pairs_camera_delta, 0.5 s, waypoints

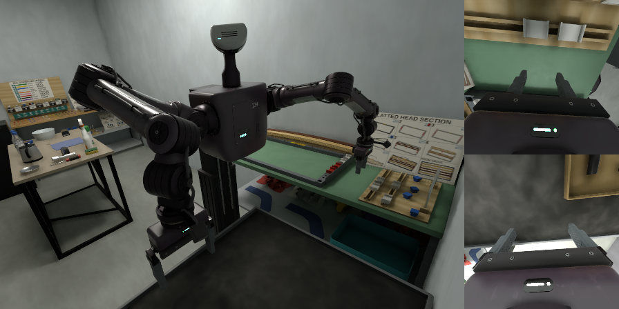R -93 232 488, 9 91 41, -72 34 -60, 110. L 625 68 1113, 8 91 41, -72 34 -61, 60. Base. Camera 1441, -9 -91 -40

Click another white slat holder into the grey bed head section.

R: position x=+0 y=+0 z=+0 rotation rx=-0.1 ry=+0.0 rz=+0.0 | L: position x=+18 y=+81 z=-170 rotation rx=-0.1 ry=+0.1 rz=+0.0 | base forward=+0 left=+0 turn_left=+0.0
